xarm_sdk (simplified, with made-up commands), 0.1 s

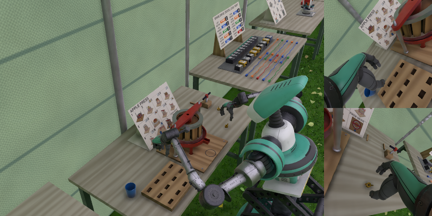R 485 -292 86, 0 0 -100, 93 -37 0, 63, tips 15 8 125, 23 85 125, 6 85 125, -10 40 66, -21 39 60. L 559 334 217, 0 0 -100, -91 42 0, 42, tips 15 -18 124, 24 -75 125, 6 -75 125, -10 -40 66, -21 -39 60. Base. Camera -153 1270 1309, 50 -65 -57, -81 -58 -4
right.set_servo_cartesian([484.9, -291.7, 86.4, -179.9, 0.0, 68.5])
right.set_gripper_position(554)
right.move_thumb(15.2, 7.8, 124.6)
right.move_index(23.5, 85.3, 125.4)
right.move_middle(6.4, 85.3, 124.9)
right.move_ring(-9.8, 40.1, 66.0)
right.move_little(-21.1, 38.8, 59.7)
left.set_servo_cartesian([559.2, 334.0, 217.3, -180.0, 0.0, -115.0])
left.set_gripper_position(370)
left.move_thumb(14.9, -18.4, 124.4)
left.move_index(23.8, -74.8, 125.0)
left.move_middle(5.9, -75.5, 125.1)
left.move_ring(-9.7, -40.3, 65.8)
left.move_little(-21.1, -38.7, 59.9)
base.move(0.0, 0.0, 0.0)

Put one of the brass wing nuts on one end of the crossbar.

right.set_servo_cartesian([485.6, -300.1, 49.0, -179.9, 0.1, 68.0])
right.set_gripper_position(555)
right.move_thumb(15.3, 7.4, 124.6)
right.move_index(23.5, 85.2, 125.4)
right.move_middle(6.3, 85.4, 124.9)
right.move_ring(-9.9, 40.2, 66.0)
right.move_little(-20.8, 38.8, 59.7)
left.set_servo_cartesian([559.4, 334.2, 217.0, -180.0, 0.0, -115.0])
left.set_gripper_position(367)
left.move_thumb(14.8, -19.3, 124.2)
left.move_index(23.8, -75.3, 124.9)
left.move_ring(-9.8, -40.3, 65.8)
left.move_little(-20.8, -38.6, 60.0)
